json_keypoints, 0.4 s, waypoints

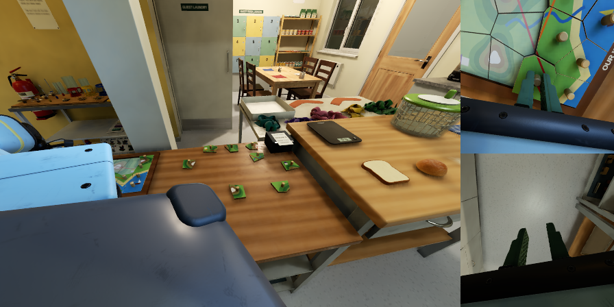R 385 -366 241, 0 0 -100, 0 100 0, 30. L -121 803 48, 18 -4 -98, -30 -95 -1, 12. Base. Head 56 38. Camera 166 71 514, 45 65 -61, 83 -56 0
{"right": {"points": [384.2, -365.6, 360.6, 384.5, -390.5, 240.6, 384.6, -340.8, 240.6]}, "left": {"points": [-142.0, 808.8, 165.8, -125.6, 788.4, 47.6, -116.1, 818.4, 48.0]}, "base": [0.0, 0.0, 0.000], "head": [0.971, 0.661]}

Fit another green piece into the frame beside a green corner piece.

{"right": {"points": [384.3, -365.4, 360.6, 384.7, -390.4, 240.6, 384.7, -340.6, 240.6]}, "left": {"points": [-141.7, 807.9, 155.5, -123.7, 792.7, 37.5, -117.5, 812.1, 37.7]}, "base": [0.2, -0.1, 0.000], "head": [0.969, 0.661]}
